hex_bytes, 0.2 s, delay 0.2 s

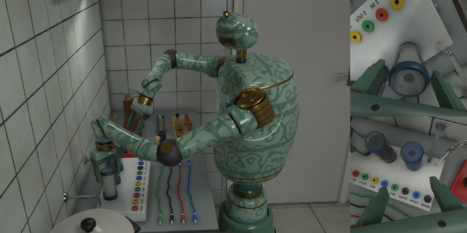R -202 661 1399, -42 87 -24, -52 -1 86, 70. L -282 750 1169, -1 100 1, -73 0 -68, 78. Base. Camera 896, -1 40 92, 100 3 0

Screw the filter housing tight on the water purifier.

8008008008008008005D98377BD68E7FA7FA76A49E800800800
